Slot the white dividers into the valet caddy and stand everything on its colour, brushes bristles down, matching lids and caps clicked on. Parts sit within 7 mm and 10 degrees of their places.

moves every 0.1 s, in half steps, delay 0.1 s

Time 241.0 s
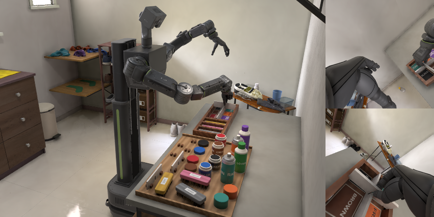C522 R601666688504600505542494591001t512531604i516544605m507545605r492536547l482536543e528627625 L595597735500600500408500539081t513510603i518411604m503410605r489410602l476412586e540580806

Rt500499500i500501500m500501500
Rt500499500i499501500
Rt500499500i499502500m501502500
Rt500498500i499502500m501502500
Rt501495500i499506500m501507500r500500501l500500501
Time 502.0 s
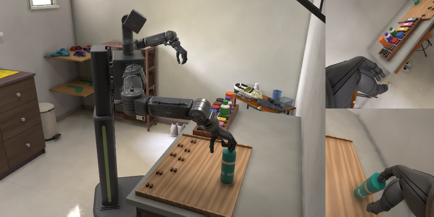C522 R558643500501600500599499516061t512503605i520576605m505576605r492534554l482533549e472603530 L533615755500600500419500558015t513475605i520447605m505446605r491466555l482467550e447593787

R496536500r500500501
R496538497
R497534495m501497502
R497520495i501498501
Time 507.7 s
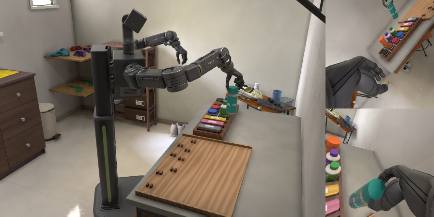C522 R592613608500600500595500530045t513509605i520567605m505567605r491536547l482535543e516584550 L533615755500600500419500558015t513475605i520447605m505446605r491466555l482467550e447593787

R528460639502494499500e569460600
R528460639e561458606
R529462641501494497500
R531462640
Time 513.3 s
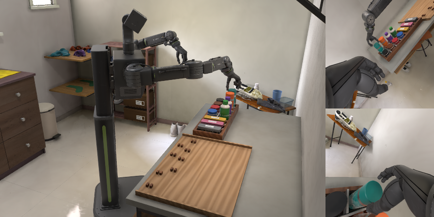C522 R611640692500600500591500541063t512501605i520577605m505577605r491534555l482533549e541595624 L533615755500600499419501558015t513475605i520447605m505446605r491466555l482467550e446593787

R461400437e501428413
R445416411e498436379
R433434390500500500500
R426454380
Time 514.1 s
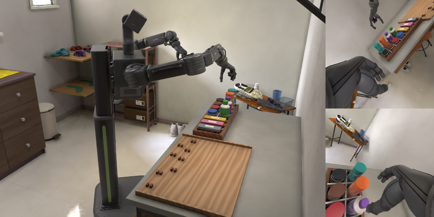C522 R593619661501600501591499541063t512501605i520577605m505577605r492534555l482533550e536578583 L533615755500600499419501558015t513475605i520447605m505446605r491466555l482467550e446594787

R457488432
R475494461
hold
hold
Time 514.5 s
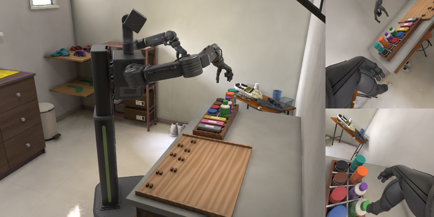C522 R588617653501600500591499541063t512501605i520577605m505577605r492534555l482533550e533578575 L533615755500600499419501558015t513475605i520447605m505446605r491466555l482467550e446593787

R496498497500500500500
hold
hold
hold
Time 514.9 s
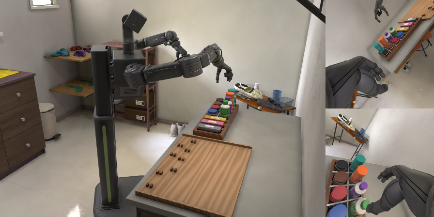C522 R587617653501600500591499541063t512501605i520577605m505577605r492534555l482533550e532578574 L533615755500600499419501558015t513475605i520447605m505446605r491466555l482467550e446593787

hold
hold
hold
hold
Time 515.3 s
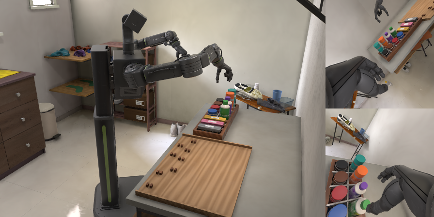C522 R587617653501600500591499541063t512501605i520577605m505577605r492534555l482533550e532578574 L533615755500600499419501558015t513475605i520447605m505446605r491466555l482467550e446593787

hold
hold
hold
hold
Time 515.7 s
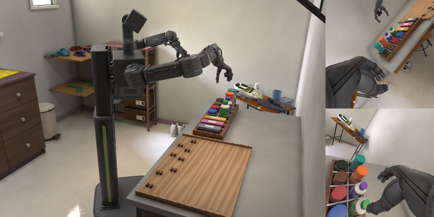C522 R587617653501600500591499541063t512501605i520577605m505577605r492534555l482533550e532578574 L533615755500600499419501558015t513475605i520447605m505446605r491466555l482467550e446593787

done
